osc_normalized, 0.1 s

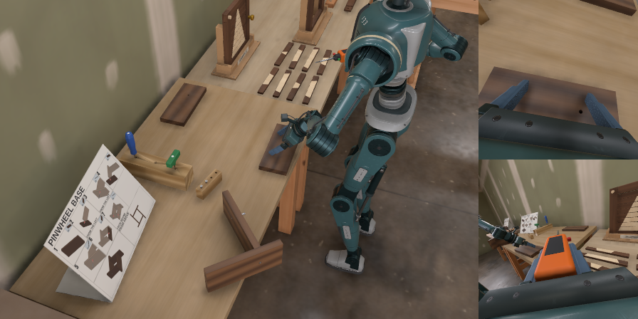R 211 -236 976, 72 69 -1, 69 -72 0, 42. L 351 259 838, 68 5 -74, 7 -100 0, 110. Base. Camera -124 1676 2240, 29 -64 -71, -92 -40 -2

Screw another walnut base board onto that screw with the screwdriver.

[0.000, 0.000, 0.000, 0.000, 0.000, 0.000, 0.42, -0.071, -0.003, 0.000, 0.000, 0.000, 0.000, -1.00, -0.002, 0.000, 0.001]
